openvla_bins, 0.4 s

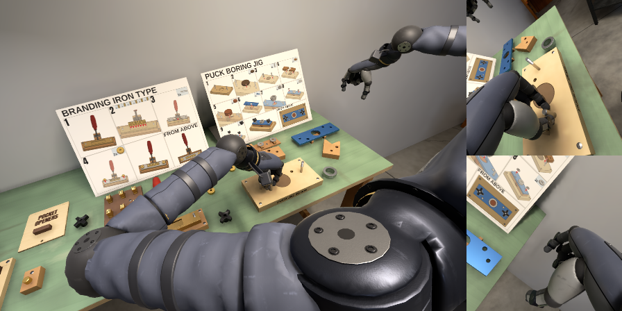R 451 -239 841, 9 74 66, -51 -54 67, 47, tips 15 5 124, 15 89 126, 6 44 74, -10 40 66, -22 39 60. L 113 87 676, 12 72 69, -82 46 -34, 1, tips 15 -36 124, 16 -59 125, 6 -45 62, -10 -43 56, -22 -42 51. Base. Camera 1454, -9 -74 -67

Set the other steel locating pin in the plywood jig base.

128 128 128 128 128 128 123 128 128 128 128 128 128 128 128 128 128 128 128 128 128 128 128 128 128 128 128 128 24 128 132 128 127 124 128 128 129 134 128 130 133 128 129 132 128 128 128
